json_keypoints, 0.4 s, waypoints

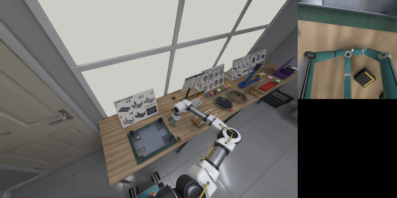R 488 -479 12, 0 0 -100, 92 -39 0, 13, tips 0 -12 200, 12 9 200, -10 7 199. Base. Camera 165 -46 964, 59 -29 -75, -44 -90 0
{"arm": {"points": [488.8, -479.4, 131.9, 473.4, -472.9, 12.0, 503.6, -485.5, 11.9], "thumb": [0.0, -11.6, 199.9], "index": [12.1, 8.5, 199.7], "middle": [-9.8, 6.7, 199.5]}, "base": [0.0, 0.0, 0.000]}

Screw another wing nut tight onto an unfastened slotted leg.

{"arm": {"points": [488.6, -478.7, 155.3, 478.8, -474.5, 35.3, 498.0, -482.5, 35.3], "thumb": [0.0, -2.7, 196.9], "index": [2.0, -1.8, 195.3], "middle": [-0.8, 0.4, 196.1]}, "base": [0.4, -0.8, 0.000]}
